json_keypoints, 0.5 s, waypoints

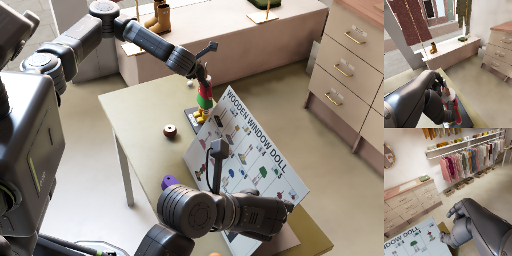R 571 -130 376, 28 71 -65, 93 -37 0, 24, tips 15 20 124, 15 74 125, 6 43 74, -10 40 66, -21 39 60. L 461 493 187, 47 11 -88, 23 -97 -1, 20, tips 17 -22 106, 17 -70 108, 6 -44 68, -10 -42 60, -22 -40 54. Base. Camera 424 -565 982, -1 72 -70, 100 2 1
{"right": {"points": [536.5, -214.2, 453.7, 550.0, -121.4, 375.7, 591.1, -137.9, 375.7], "thumb": [15.1, 19.5, 124.2], "index": [15.1, 74.4, 125.4], "middle": [6.4, 43.5, 73.8], "ring": [-9.6, 40.2, 65.8], "little": [-21.0, 39.5, 59.8]}, "left": {"points": [404.6, 479.6, 292.1, 465.0, 473.7, 186.7, 456.1, 512.4, 186.9], "thumb": [17.1, -22.1, 106.5], "index": [16.8, -69.8, 108.0], "middle": [6.3, -44.0, 67.6], "ring": [-10.3, -41.8, 59.8], "little": [-21.6, -40.3, 54.3]}, "base": [0.0, 0.0, 0.000]}

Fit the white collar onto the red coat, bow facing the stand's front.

{"right": {"points": [535.3, -214.0, 453.6, 549.0, -120.9, 375.9, 590.9, -137.7, 376.1], "thumb": [15.2, 19.5, 124.2], "index": [15.1, 74.3, 125.3], "middle": [6.4, 43.6, 73.9], "ring": [-9.7, 40.6, 64.8], "little": [-20.8, 39.5, 59.9]}, "left": {"points": [404.8, 479.7, 292.1, 465.5, 471.9, 186.6, 455.8, 514.2, 186.8], "thumb": [16.8, -19.1, 106.7], "index": [16.5, -72.7, 108.1], "middle": [6.3, -44.1, 67.2], "ring": [-10.0, -41.5, 59.3], "little": [-20.6, -39.7, 53.4]}, "base": [0.0, -0.1, 0.000]}
